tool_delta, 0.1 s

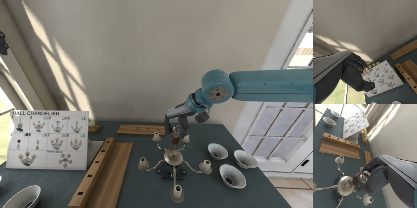R 75 285 307, 5 100 -5, -76 7 65, 36, tips 15 21 125, 21 73 125, 4 73 125. L -406 -2 274, 0 100 0, 18 0 -98, 50, tips 15 -14 125, 21 -79 125, 4 -80 126. Base. Head -11 27. Camera 547, 0 46 89, 100 0 0

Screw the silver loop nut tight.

R499500500500496450499t500500500i500500500m500500500 L500500500500500500501t500500500i500500500m500500500 B500500500
